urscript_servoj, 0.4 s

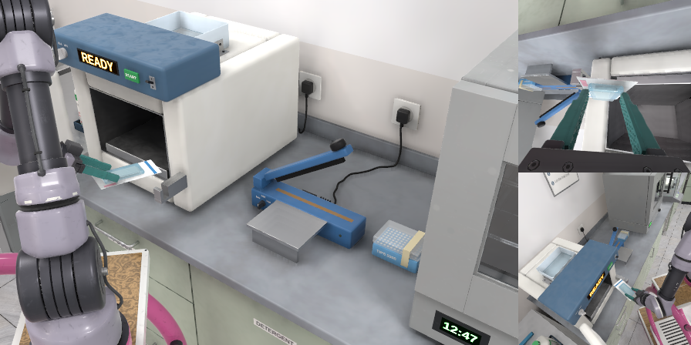R joints -97 27 17 128 123 -73 -10, 237 392 187, 72 33 -61, -42 91 0, 48. Camera 471 -834 961, 10 83 -55, 99 -12 -1
servoj([-1.6972, 0.4699, 0.2892, 2.2256, 2.1447, -1.2757, -0.1829])
rq_move(103)

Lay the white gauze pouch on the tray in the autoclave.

servoj([-1.6743, 0.5768, 0.3097, 2.1451, 1.8063, -1.1956, -0.2347])
rq_move(108)
